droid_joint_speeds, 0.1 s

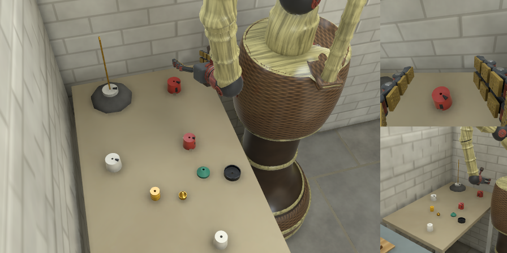R joints -34 46 12 137 -78 65 23, 359 -73 194, 26 -90 -35, -96 -23 -12, 96. Torso joints 314. Camera 575 983 1086, -13 -64 -76, -98 20 1

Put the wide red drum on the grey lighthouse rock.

[0.58, -0.14, 0.02, 0.02, -0.77, -0.53, -0.16, 0.42, 0.000]
